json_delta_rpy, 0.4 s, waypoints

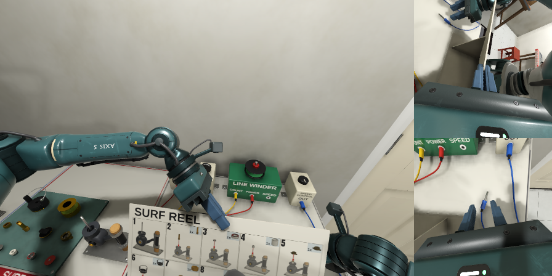R 374 -243 73, 49 13 -86, 25 -97 0, 34. L 299 6 256, -37 -67 -65, -87 -1 50, 3. Base. Camera 117 13 590, 82 12 -56, 15 -99 0

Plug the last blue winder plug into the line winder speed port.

{"right": {"position": {"x": 4.5, "y": 6.6, "z": -58.6}, "rotation": {"roll": 0.0, "pitch": 0.3, "yaw": -0.7}}, "left": {"position": {"x": -0.1, "y": 0.0, "z": -0.3}, "rotation": {"roll": 0.0, "pitch": -0.2, "yaw": 0.0}, "grip": 0.00}, "base": {"forward": -0.1, "left": 0.0, "turn_left": 0.0}}
